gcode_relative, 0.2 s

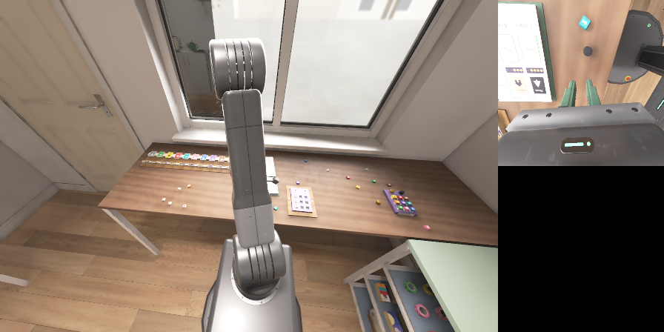R 366 25 66, -1 -1 -100, -98 -20 1, 19. Base. Camera -87 8 739, 71 7 -70, 10 -100 0

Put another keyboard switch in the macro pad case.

G91 G1 X-3.5 Y46.2 Z0.8 A0.0 B-0.4 C2.7 S18.9
